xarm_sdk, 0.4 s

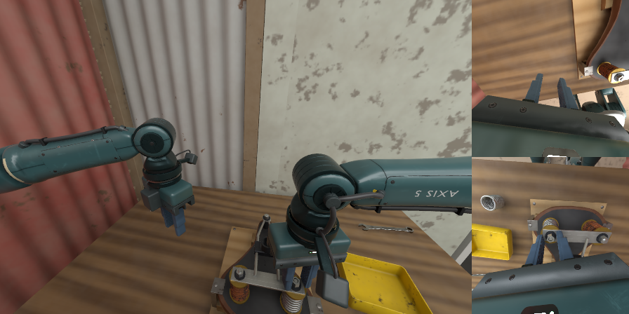R 323 -58 143, 1 0 -100, -28 96 0, 25. L 373 206 174, 0 -1 -100, -45 -89 1, 31. Base. Camera 120 17 467, 90 17 -40, 18 -98 0
right.set_servo_cartesian([323.0, -58.4, 143.1, -179.8, 0.4, -164.0])
right.set_gripper_position(195)
left.set_servo_cartesian([373.4, 205.6, 174.5, 179.7, -0.4, -26.5])
left.set_gripper_position(237)
base.move(0.0, 0.0, 0.0)

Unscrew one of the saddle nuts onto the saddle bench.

right.set_servo_cartesian([323.0, -58.4, 143.6, -180.3, 0.4, -218.9])
left.set_servo_cartesian([373.2, 205.6, 174.3, 179.7, -0.4, -26.5])
base.move(-0.2, 0.1, 0.0)
